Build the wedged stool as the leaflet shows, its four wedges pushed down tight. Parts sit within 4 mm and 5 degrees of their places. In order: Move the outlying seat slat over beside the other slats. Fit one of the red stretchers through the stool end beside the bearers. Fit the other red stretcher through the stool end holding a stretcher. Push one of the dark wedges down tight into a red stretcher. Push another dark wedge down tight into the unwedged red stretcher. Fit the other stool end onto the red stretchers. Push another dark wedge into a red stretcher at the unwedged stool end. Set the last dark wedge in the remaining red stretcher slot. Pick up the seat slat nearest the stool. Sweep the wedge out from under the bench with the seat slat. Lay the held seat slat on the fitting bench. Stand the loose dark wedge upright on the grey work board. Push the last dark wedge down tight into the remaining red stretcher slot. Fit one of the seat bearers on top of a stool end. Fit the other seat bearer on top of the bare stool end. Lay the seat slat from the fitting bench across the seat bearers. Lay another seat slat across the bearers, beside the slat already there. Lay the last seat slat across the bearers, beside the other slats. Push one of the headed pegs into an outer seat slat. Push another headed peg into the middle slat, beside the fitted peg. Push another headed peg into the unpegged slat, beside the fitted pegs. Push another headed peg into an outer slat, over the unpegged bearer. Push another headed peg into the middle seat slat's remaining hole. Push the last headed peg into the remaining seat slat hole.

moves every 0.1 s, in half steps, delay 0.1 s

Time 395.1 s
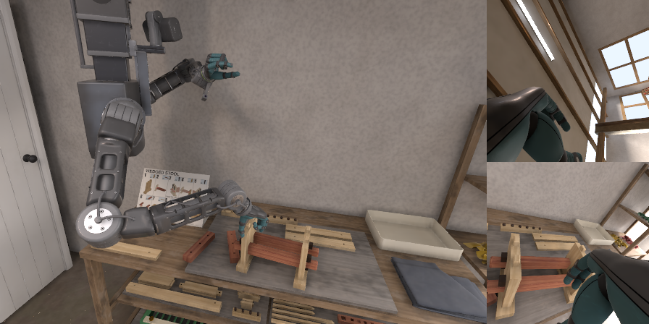C520 R509640449499600507586498552054t515514624i523582626m506583625r490541565e413599386 L491501468588500453541547578022t516479624i515428625m507457574r490460566e429503595

R466516606484518483500t500496500i500501500m501500500r500500501e484562568
R464518605483518485500m500501500e487564579
R467516604483516485500e489560587
R467516604483516485500e488556593
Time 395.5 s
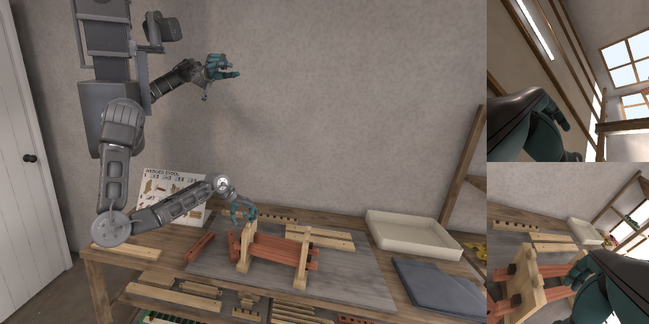C520 R503643470509599495591493541057t515511624i523583626m506583625r490541565e410612402 L491501468589500453541547578022t516479624i515428625m507457574r490460566e429503595

R466518606484516483500e487548598
R464520605483518485500e487542602
R464522605483518485500e488534605
R466530601482518484500e493526599
